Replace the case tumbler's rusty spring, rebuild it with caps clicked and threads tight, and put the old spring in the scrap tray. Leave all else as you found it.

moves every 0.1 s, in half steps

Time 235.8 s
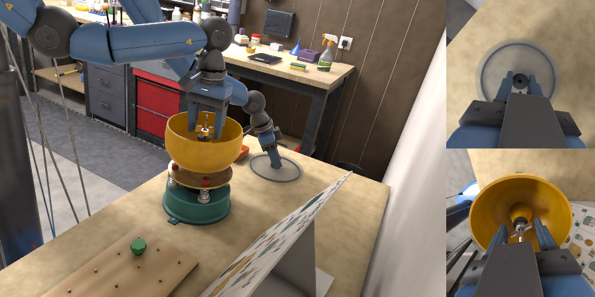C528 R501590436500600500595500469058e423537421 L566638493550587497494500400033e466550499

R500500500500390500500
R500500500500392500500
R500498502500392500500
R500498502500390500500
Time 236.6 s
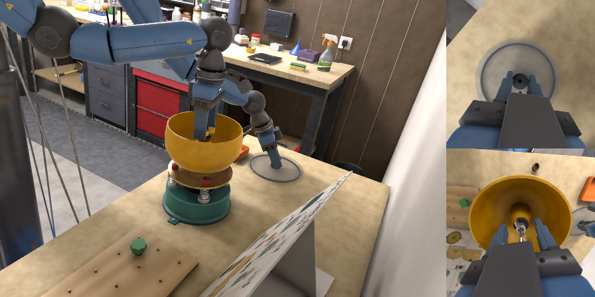C528 R501590436500600500522500598058e423537422 L566638493550587497494500400033e466550499

R500500500500438500460
R500498500500480500460
R500498500500498500460
R500498500500500500463
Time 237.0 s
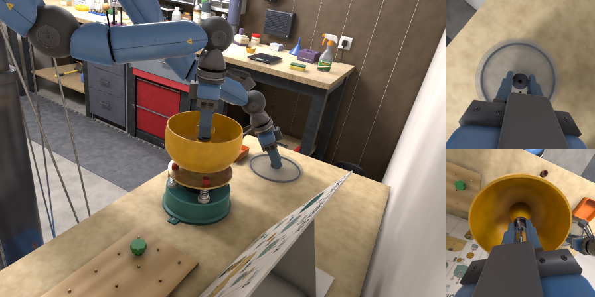C528 R501590436500600500504500600021e423537422 L566638493550587497494500400033e466550499

hold
hold
hold
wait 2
R498500500500546498500
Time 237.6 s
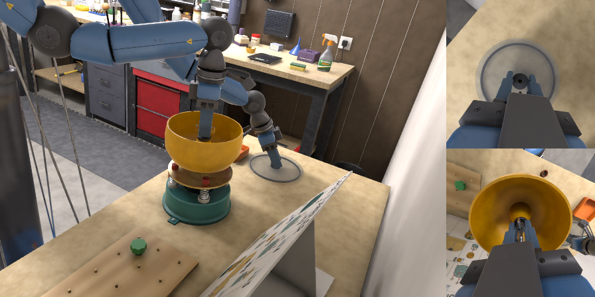C528 R501590436500600500509500600020e423537422 L566638493550587497494500400033e466550499

R498500500500594498500
R500500500502608500500
R500500500502608500500
R500500500500608500500
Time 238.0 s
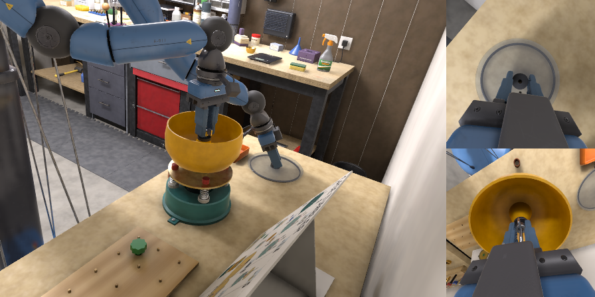C528 R501590436500600500579500562020e423537421 L566638493550587497494500400033e466550499

R500500500500610500500
R500500500500610500500
R500500500500608500500
R500500500500608500500
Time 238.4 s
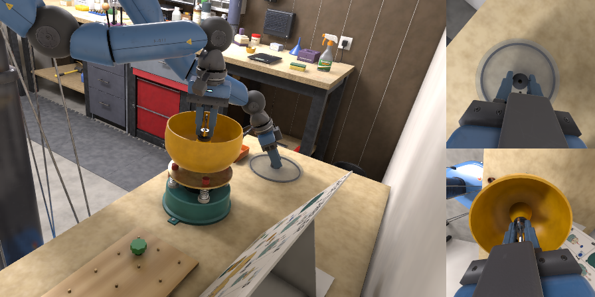C528 R501590436500600500600500494020e423537422 L566638493550587497494500400033e466550499

R500500500500610500500
R500500500500610500500
R500500500500610500500
R500500500500610500500
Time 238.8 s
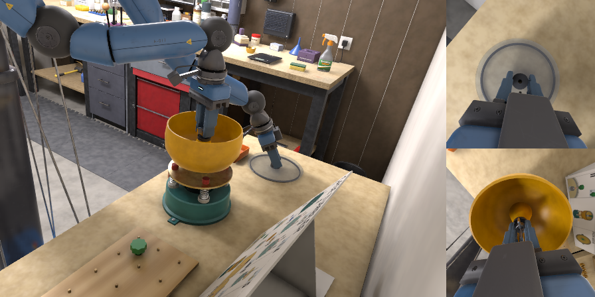C528 R501590436500600500553500415020e423537422 L566638493550587497494500400033e466550499

R500500500500608500500
R500500500500608500500
R500500500500610500500
R500500500500610500500
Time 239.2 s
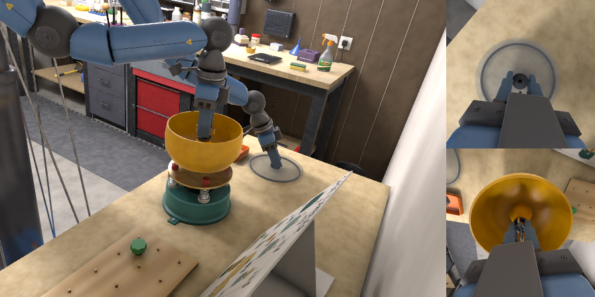C528 R501590436500600500483500401020e423537422 L566638493550587497494500400033e466550499

R500500500500610500500
R500500500500608500500
R500500500500608500500
R500500500500610500500
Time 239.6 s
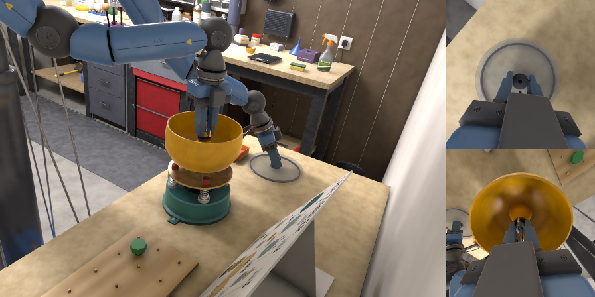C528 R501590436500600500411500455020e423537422 L566638493550587497494500400033e466550499

R498500500500610500500
R498500500500608500500
R498500500500608500500
R500500500500610500500
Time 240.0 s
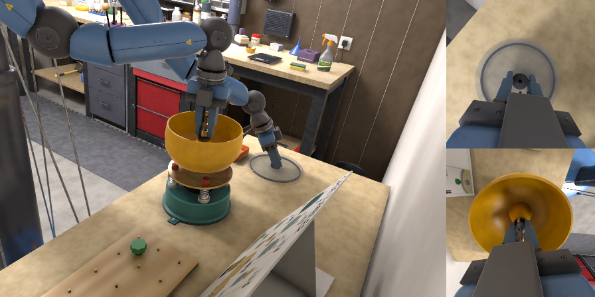C528 R501590436500600500407500536020e423537421 L566638493550587497494500400033e466550499

R500500500500610500500
R500500500500608500500
R498500500500602500538
R498500500500564500500
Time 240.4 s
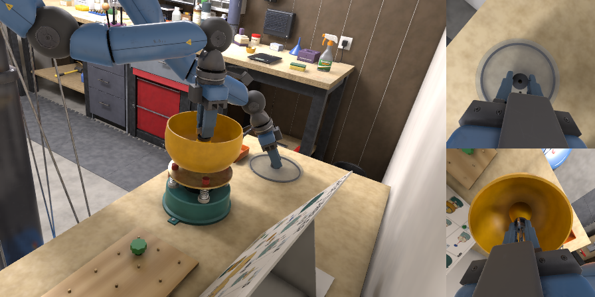C528 R501590436500600500458500591020e423537421 L566638493550587497494500400033e466550499

hold
hold
R498500500500500500500
hold
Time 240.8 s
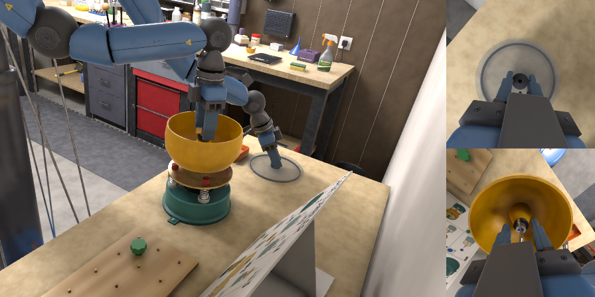C528 R501590436500600500462500592047e423537421 L566638493550587497494500400033e466550499

hold
hold
R500500500500492500500
R500500500500454500500
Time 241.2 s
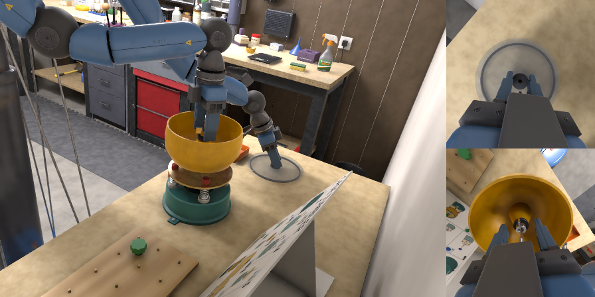C528 R501590436500600500459500591058e423537421 L566638493550587497494500400033e466550499

R500498500500412500500
R500498500500394500500
R500500500500392500500
R500500500500392500500
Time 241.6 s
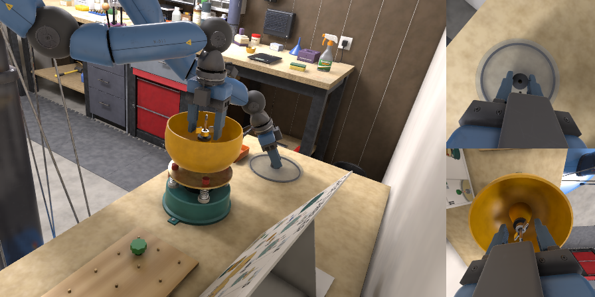C528 R501590436500600500405500530058e423537421 L566638493550587497494500400033e466550499

R500498500500390500500
R500498500500390500500
R500500500500392500500
R500500500500392500500
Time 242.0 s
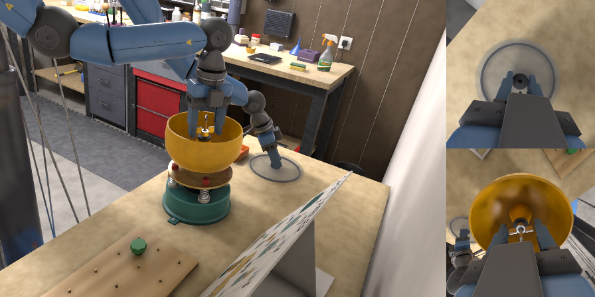C528 R501590436500600500414500450058e423537421 L566638493550587497494500400033e466550499

R498500500500390500500
R498500500500390500500
R500500500500392500500
R500498500500392500500
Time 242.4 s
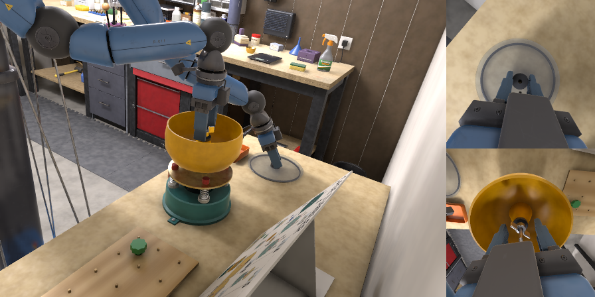C528 R501590436500600500470500405058e423537421 L566638493550587497494500400033e466550499

R500498500500392500500
R500500502500390500500
R500500502498390500500
R500500500498392500500
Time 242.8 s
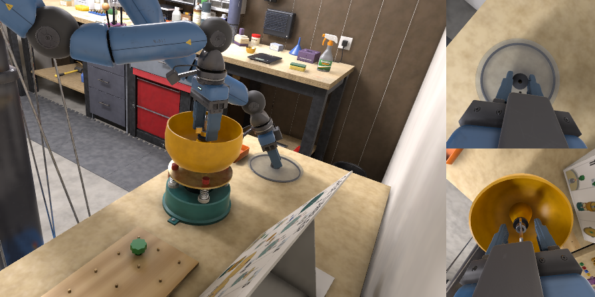C528 R501590436500600500550500414058e423537422 L566638493550587497494500400033e466550499

R498500500500392500500
R498498500500390500500
R500498500500390500500
R500500500500392500500
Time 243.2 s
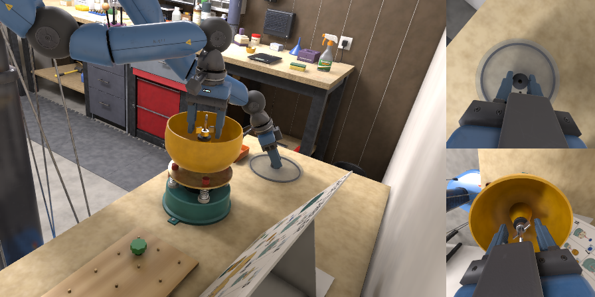C528 R501590436500600500599500490058e423537421 L566638493550587497494500400033e466550499

R500500500500392500500
R500500500500390500500
R500498500500390500500
R498500500500392500500
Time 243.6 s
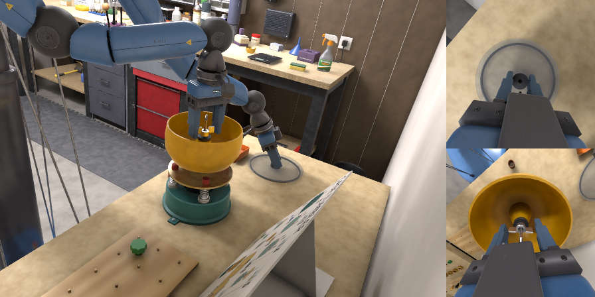C528 R501590436500600500574500567058e423537421 L566638493550587497494500400033e466550499

R500500500500392500500
R500500500500390500500
R500498500500398500500
R498498500500438500500
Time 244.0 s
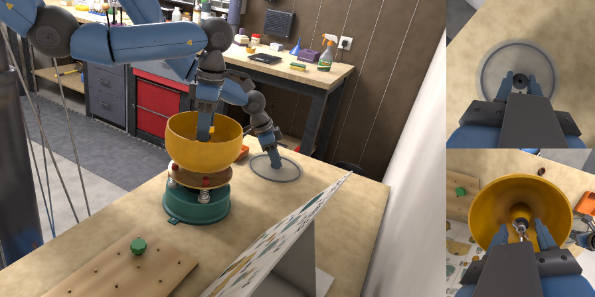C528 R501590436500600500507500600058e423537421 L566638493550587497494500400033e466550499

hold
R500500500
R500500500500500500460
R500500500500500500460
R500500500500500500460
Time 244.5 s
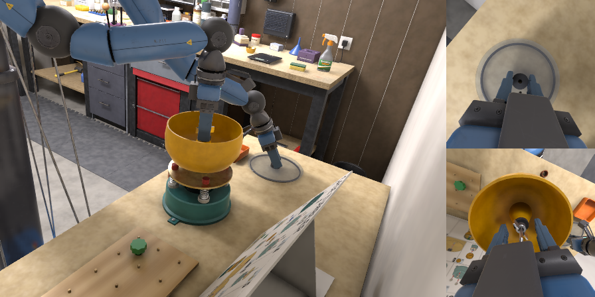C528 R501590436500600500503500600058e423537421 L566638493550587497494500400033e466550499

hold
R500498500500500498460
R500498502500500498462
R498500502500500500500
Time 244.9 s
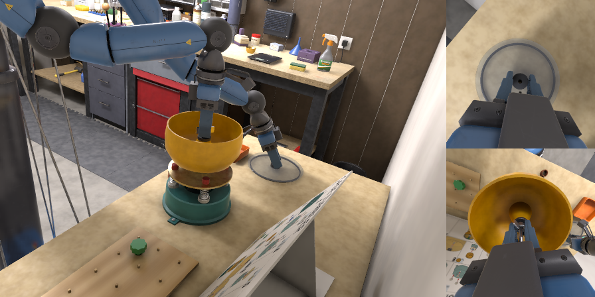C528 R501590436500600500503500600019e423537421 L566638493550587497494500400033e466550499

hold
hold
hold
R498500500500546500500
R498500500500592500500
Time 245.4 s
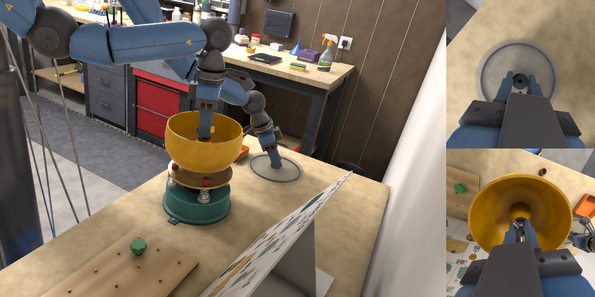C528 R501590436500600500518500598018e423537421 L566638493550587497494500400033e466550499

R498500500500608500500
R498500500500610500500
R498500502500610500500
R500500502500610500500
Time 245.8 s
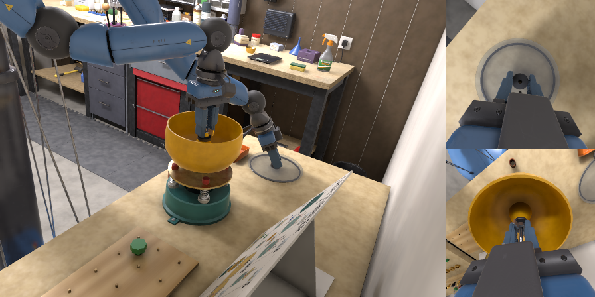C528 R501590436501600500585500553018e422537422 L566638493550587497494500400033e466550499

R500500502502608500500
R500500502502608500500
R500500500500610500500
R500500500500610500500
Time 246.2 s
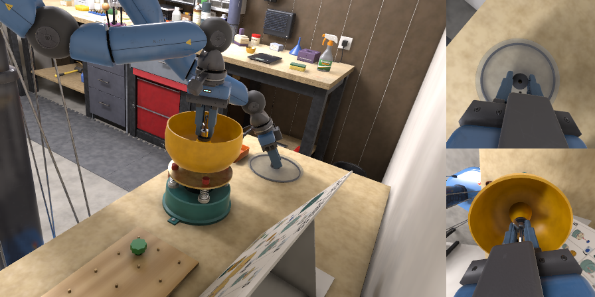C528 R501590436500600500596500473018e423537422 L566638493550587497494500400033e466550499

R500500500500608500500
R500500500500608500500
R500500500500610500500
R500500500500610500500
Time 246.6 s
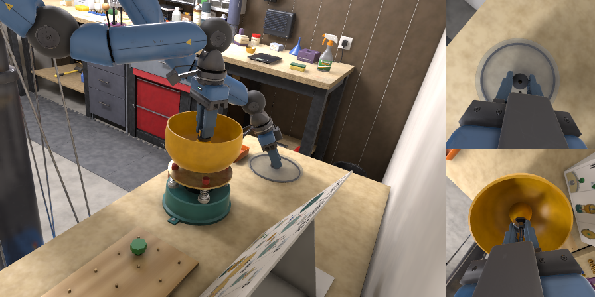C528 R501590436500600500545500410018e423537422 L566638493550587497494500400033e466550499

R500500500500610500500
R500500500500610500500
R500500500500610500500
R500500500500608500500
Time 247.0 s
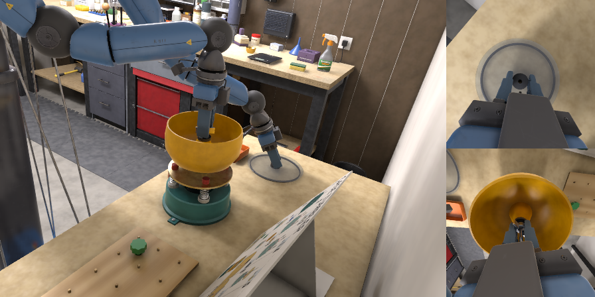C528 R501590436500600500473500404018e423537422 L566638493550587497494500400033e466550499

R500500500500608500500
R500500500500610500500
R500500500500610500500
R500500500500610500500
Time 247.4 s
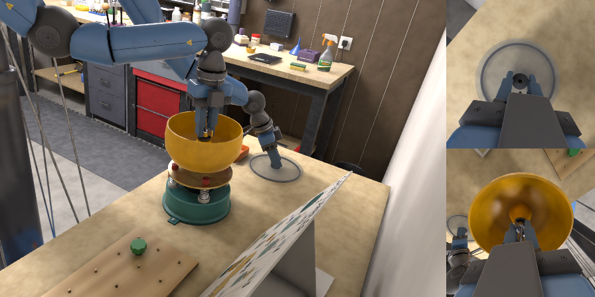C528 R501590436500600500411500455018e423537422 L566638493550587497494500400033e466550499

R500500500500610500500
R500500500500608500500
R498500500500608500500
R498500500500610500500
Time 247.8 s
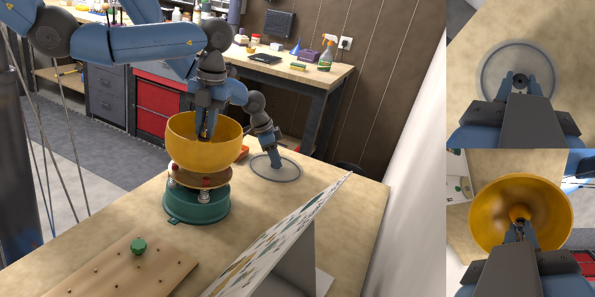C528 R501590436500600500411500546018e423537421 L566638493550587497494500400033e466550499

R498500500500610500500
R498500500500602500539
R498500500500562500500
R498500500500522500500
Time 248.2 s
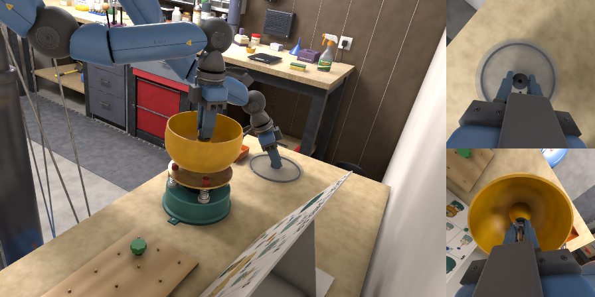C528 R501590436500600500460500592018e423537421 L566638493550587497494500400033e466550499

hold
hold
hold
R500500500500492500500
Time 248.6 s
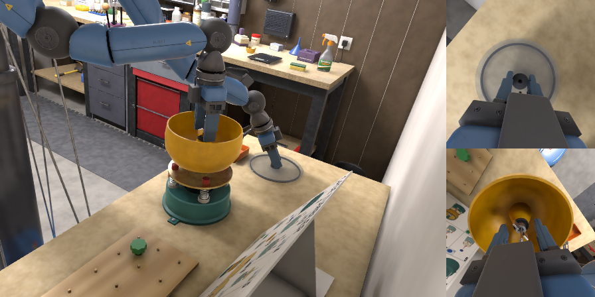C528 R501590436500600500462500592057e423537421 L566638493550587497494500400033e466550499

R500500500500452500500
R500498500500412500500
R500498500500394500500
R500500500500392500500
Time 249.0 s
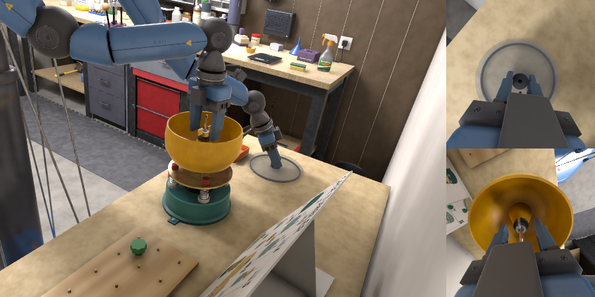C528 R501590436500600500419500558057e423537421 L566638493550587497494500400033e466550499

R500500500500390500500
R500500502500390500500
R500498502500390500500
R500498500500390500500
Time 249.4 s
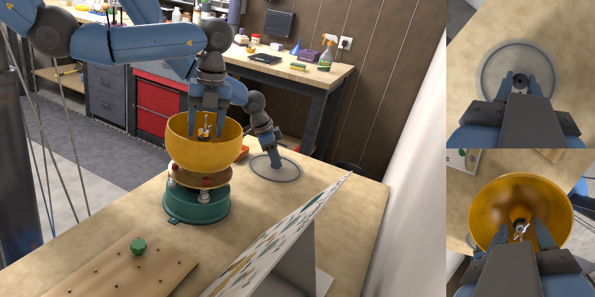C528 R501590436500600500402500478057e423537422 L566638493550587497494500400033e466550499

R498500500500392500500
R498500500500392500500
R500500500500390500500
R500500500500390500500
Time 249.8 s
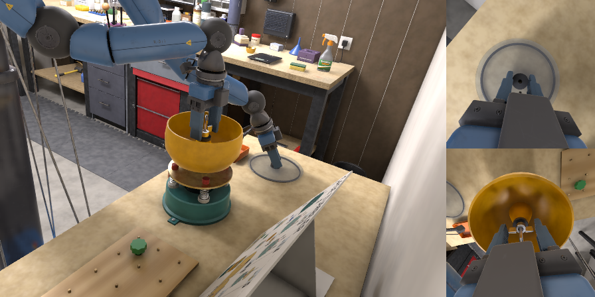C528 R501590436500600500451500413057e423537422 L566638493550587497494500400033e466550499

R500500500500390500500
R500498500500390500500
R500498500500392500500
R498500500500392500500
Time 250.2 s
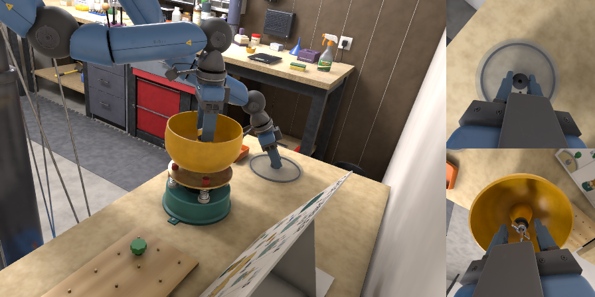C528 R501590436500600500532500405057e423537422 L566638493550587497494500400033e466550499

R498500500500392500500
R500500500500398500460
R500498500500436500460
R500498500500478500460
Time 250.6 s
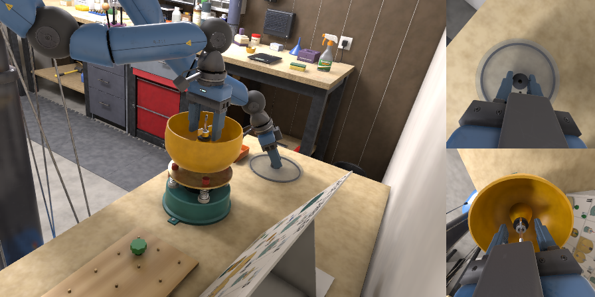C528 R501590436500600500585500447057e423537421 L566638493550587497494500400033e466550499

R500500500
R500500500500500500460
R498500500500500500460
hold
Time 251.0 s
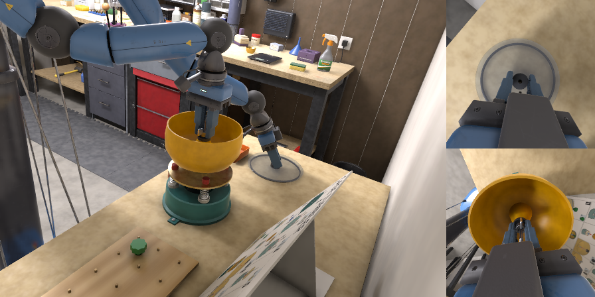C528 R501590436500600500586500449020e423537421 L566638493550587497494500400033e466550499

hold
hold
hold
R498500500500548500500
R498500500500594500500
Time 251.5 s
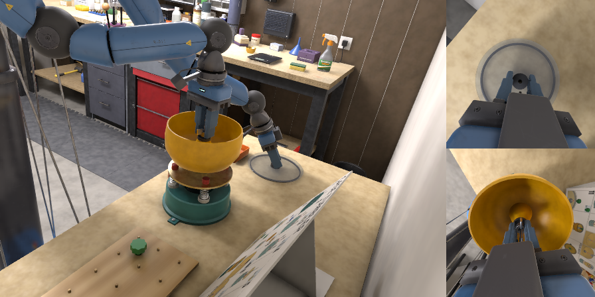C528 R501590436500600500570500429019e423537421 L566638493550587497494500400033e466550499

R498500500500608500500
R498500500500610500500
R498500500500610500500
R498500500500610500500
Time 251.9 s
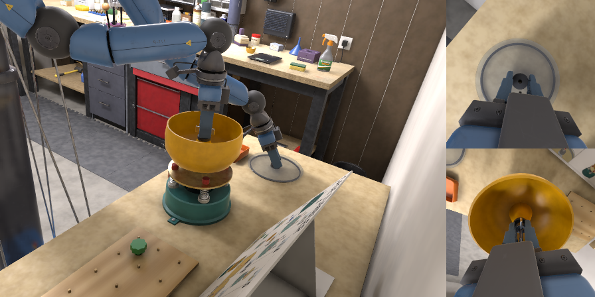C528 R501590436500600500495500400019e423537421 L566638493550587497494500400033e466550499

R498500500500610500500
R498500500500610500500
R498500500500610500500
R498500500500608500500
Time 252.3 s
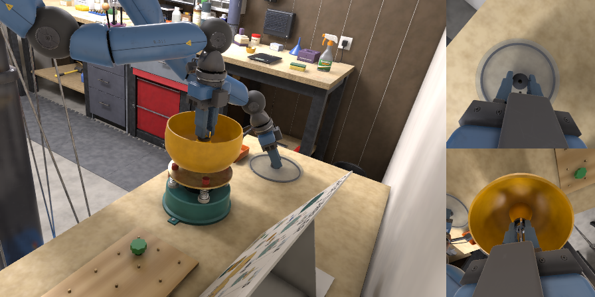C528 R501590436500600500429500430019e423537422 L566638493550587497494500400033e466550499

R498500500500608500500
R498500502500610500500
R500500502500610500500
R500500502500610500500
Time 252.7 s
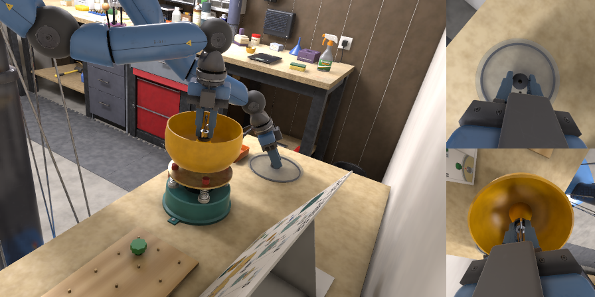C528 R501590436500600500401500516019e423537422 L566638493550587497494500400033e466550499

R500500500500610500500
R500500500500610500500
R500500500500610500500
R500500500500602500539
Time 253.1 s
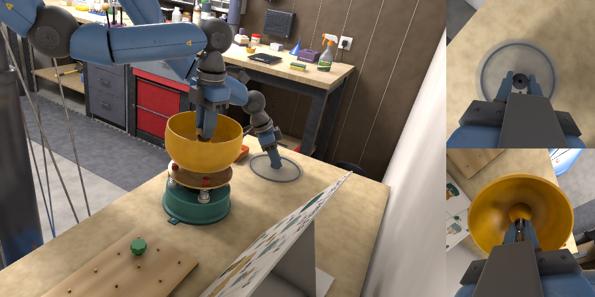C528 R501590436500600500445500584019e423537422 L566638493550587497494500400033e466550499

R500500500500562500500
R500500500500522500500
hold
hold
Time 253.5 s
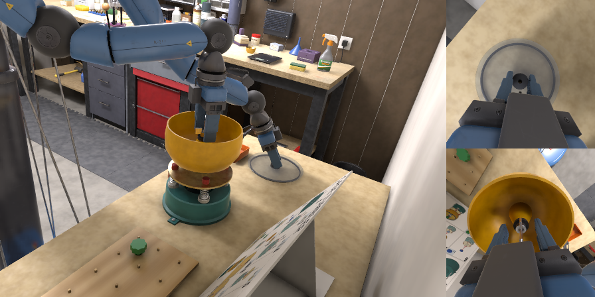C528 R501591436500600500462500593058e423537422 L566638493550587497494500400033e466550499

hold
R500498500500492500500
R500498500500452500500
R498500500500412500500
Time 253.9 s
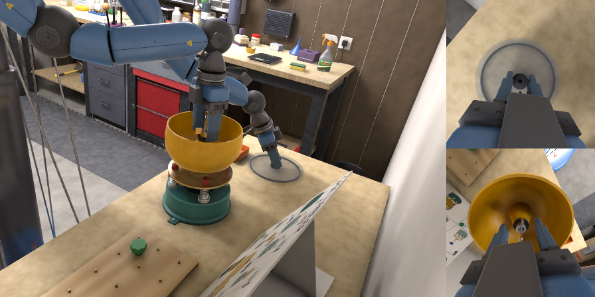C528 R501590436500600500440500580058e423537422 L566638493550587497494500400033e466550499

R498500502500396500500
R500500502500392500500
R500500500500390500500
R500500500500390500500
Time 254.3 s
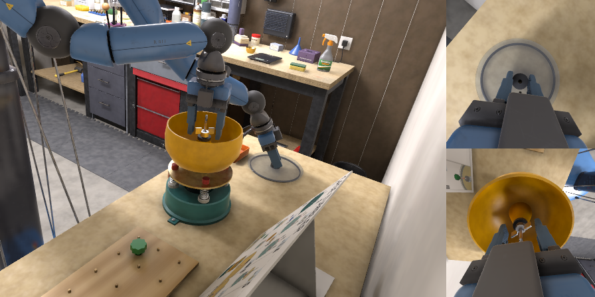C528 R501591436500600500402500520058e423537422 L566638493550587497494500400033e466550499

R500498500500392500500
R498498500500392500500
R498500500500390500500
R500500500500390500500
